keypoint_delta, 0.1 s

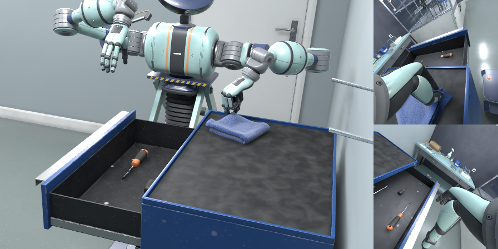R -212 438 1591, 0 100 0, -29 0 -96, 96, tips 15 -12 123, 21 106 124, 4 106 125, -13 107 122. L 192 581 1557, 6 100 2, 91 -7 41, 0, tips 15 -36 123, 16 -56 125, 7 -45 63, -10 -43 56. Camera 779, 2 38 93, 100 -6 0

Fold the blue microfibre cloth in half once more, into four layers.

R500500500500500501500500501 L513480489499500499499500499t501490497i501509497m500500501r500501500
